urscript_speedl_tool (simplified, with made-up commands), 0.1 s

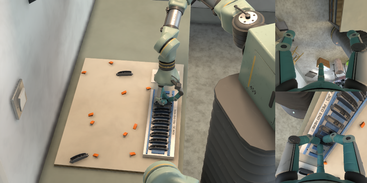R 102 1240 1169, 2 97 -25, -99 5 10, 12, tips 0 -12 130, 14 6 132, -15 6 132. L 49 1007 497, 0 100 0, -31 0 95, 142, tips 0 82 147, 71 -41 147, -71 -41 147. Base. Camera 2113, -1 71 70, 100 1 0

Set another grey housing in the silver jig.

right: speedl(in_tool([-0.001, -0.002, 0.007, -0.16, -0.03, -0.04]), a=5)
right: rq_move(255)
right: set_thumb([0.000, 0.000, 0.000])
right: set_index([0.000, 0.000, 0.000])
right: set_middle([0.000, 0.000, 0.000])
left: speedl(in_tool([0.000, 0.000, 0.000, 0.00, 0.00, 0.00]), a=5)
left: rq_move(0)
left: set_thumb([0.000, 0.000, 0.000])
left: set_index([0.000, 0.000, 0.000])
left: set_middle([0.000, 0.000, 0.000])
set_base([0.000, 0.000, 0.00])
